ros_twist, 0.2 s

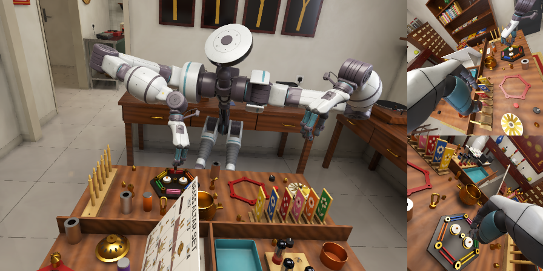R 638 -106 877, 5 -14 -99, 89 45 -2, 2, tips 23 46 154, 30 67 152, 6 70 152. L 617 399 1094, 0 0 -100, -71 70 0, 38, tips 21 -29 153, 30 -87 155, 5 -87 155. Base. Camera 1547 155 1475, -88 -15 -44, -21 97 8

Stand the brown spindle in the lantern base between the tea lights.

right_twist: {linear: {x: -0.002, y: 0.002, z: -0.029}, angular: {x: 0.00, y: 0.00, z: 0.00}}
right_gripper: {position: 0.000}
right_thumb: {thumb_x: 0.000, thumb_y: 0.000, thumb_z: 0.000}
right_index: {index_x: 0.000, index_y: 0.000, index_z: 0.000}
right_middle: {middle_x: 0.000, middle_y: 0.000, middle_z: 0.000}
left_twist: {linear: {x: 0.000, y: 0.000, z: 0.000}, angular: {x: 0.00, y: 0.00, z: 0.00}}
left_gripper: {position: 0.038}
left_thumb: {thumb_x: 0.000, thumb_y: 0.000, thumb_z: 0.000}
left_index: {index_x: 0.000, index_y: 0.000, index_z: 0.000}
left_middle: {middle_x: 0.000, middle_y: 0.000, middle_z: 0.000}
cmd_vel: {linear: {x: 0.000, y: 0.000}, angular: {z: 0.00}}
